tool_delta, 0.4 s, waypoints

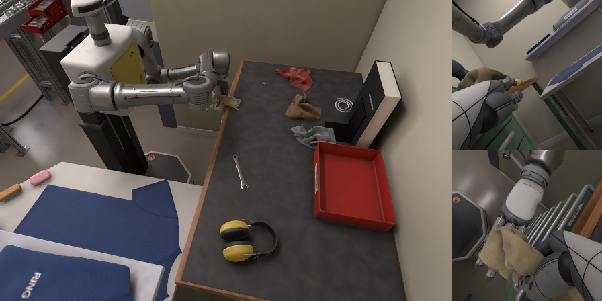R -48 901 1017, -13 71 -69, 17 70 69, 0, tips 19 49 131, 25 61 135, 7 60 134, -11 60 132. L -118 1008 1073, 2 77 -64, -2 64 77, 39, tips 31 -105 101, 29 -155 105, 5 -166 110, -19 -157 105. Base. Camera 1820, -1 78 62, 100 1 0

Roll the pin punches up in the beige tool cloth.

R501493495514499502500t500512495i498491497m500497499r500496498 L500499498500500500501t500501500i500499499m500500500r500500499 B500500500
